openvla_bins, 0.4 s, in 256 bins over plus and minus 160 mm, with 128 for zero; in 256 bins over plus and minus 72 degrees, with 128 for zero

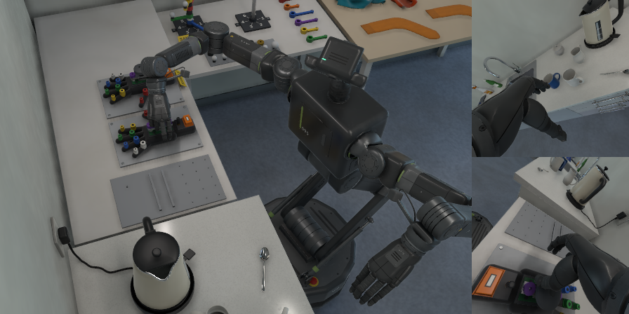R -246 -102 1720, -3 62 78, 17 78 -61, 62, tips 24 9 124, 24 86 126, 6 86 125, -10 40 66, -22 39 59. L 320 281 1132, -4 62 78, 83 -42 37, 96, tips 15 12 123, 21 -106 124, 4 -106 125, -13 -107 122, -28 -104 102. Base. Camera 2250, 4 -62 -78

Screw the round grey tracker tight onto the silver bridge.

108 134 123 128 128 128 163 123 126 128 128 128 128 128 128 128 128 128 128 128 128 128 128 129 128 128 128 128 255 128 128 128 128 128 128 128 128 128 128 128 128 128 128 128 128 128 128
